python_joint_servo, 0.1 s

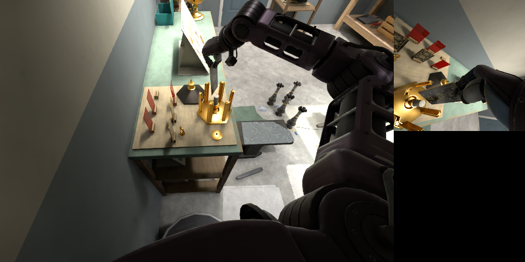R joints 88 58 -80 98 74 -61 -7, 578 -234 289, 23 -26 -94, 73 69 -1, 0, tips 12 35 104, 21 43 106, 5 44 105, -9 36 47, -18 35 43. Torso joints 714. Base. Head -18 56. Camera 119 -25 623, 53 -17 -83, -31 -95 0
arm.servo_j([1.532, 1.008, -1.389, 1.717, 1.283, -1.059, -0.115])
arm.gripper.move(0.000)
arm.move_thumb(0.012, 0.035, 0.104)
arm.move_index(0.021, 0.043, 0.106)
arm.move_middle(0.005, 0.044, 0.105)
arm.move_ring(-0.009, 0.036, 0.047)
arm.move_little(-0.018, 0.035, 0.043)
torso.move(0.714)
base.move(0.000, 0.000, 0.000)
head.move(-0.313, 0.979)

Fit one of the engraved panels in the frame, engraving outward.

arm.servo_j([1.491, 1.116, -1.366, 1.700, 1.407, -1.006, -0.341])
arm.move_thumb(0.019, 0.071, 0.079)
arm.move_index(0.013, 0.021, 0.093)
arm.move_middle(0.003, 0.028, 0.094)
arm.move_ring(-0.009, 0.035, 0.047)
arm.move_little(-0.018, 0.034, 0.044)
head.move(-0.311, 0.979)
